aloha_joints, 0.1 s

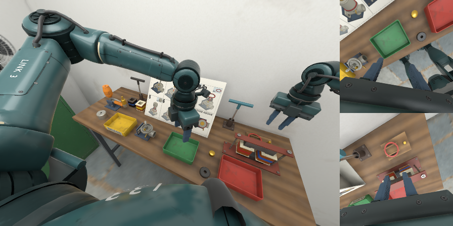R joints 104 43 -108 81 -78 84 -124, 537 -270 185, -1 0 -100, -36 -93 0, 30. L joints 114 29 -108 117 107 -76 31, 365 75 199, 0 -1 -100, -78 -63 1, 64. Torso joints 412. Base. Camera 107 28 526, 69 25 -68, 33 -94 0
[1.985, 0.509, -1.884, 2.039, 1.859, -1.319, 0.549, 0.58, 1.823, 0.751, -1.887, 1.406, -1.360, 1.467, -2.164, 0.28, 0.412, 0.000, 0.000, 0.000]

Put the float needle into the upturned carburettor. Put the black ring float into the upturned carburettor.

[1.895, 0.350, -1.885, 1.999, 1.777, -1.267, 0.494, 0.58, 1.734, 0.743, -1.901, 1.255, -1.393, 1.399, -2.228, 0.28, 0.412, 0.000, 0.000, 0.000]
